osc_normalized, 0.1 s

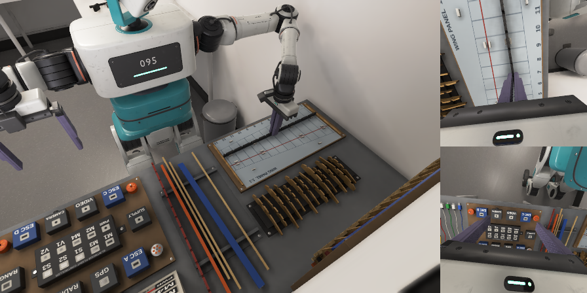R 270 -316 1052, 0 0 -100, 0 100 0, 128. L 318 387 833, 0 0 -100, -100 -4 0, 5. Base. Camera 799 -117 1535, -56 30 -77, 47 88 1

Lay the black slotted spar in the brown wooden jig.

[0.000, 0.000, 0.000, 0.000, 0.000, 0.000, -1.00, 0.005, -0.002, -0.013, 0.000, 0.000, 0.000, 1.00, 0.000, 0.000, 0.000]
